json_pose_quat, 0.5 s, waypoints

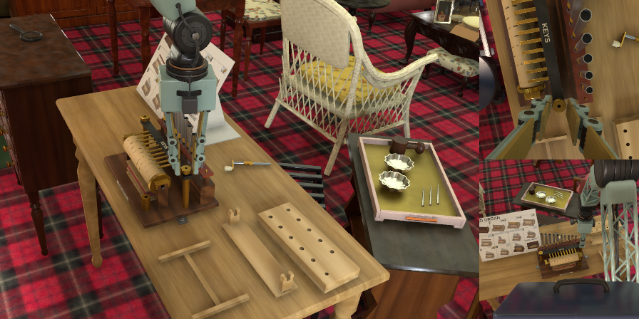R 729 -98 929, 0 0 -100, 95 -32 0, 30. Camera 295 -1013 1648, 44 69 -57, 86 -50 7
{"arm": {"position": [0.729, -0.098, 0.929], "rotation": [0.002, 0.812, 0.583, -0.002], "gripper": 0.030}}

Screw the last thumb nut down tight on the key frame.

{"arm": {"rotation": [-0.002, 0.514, 0.858, -0.003]}}
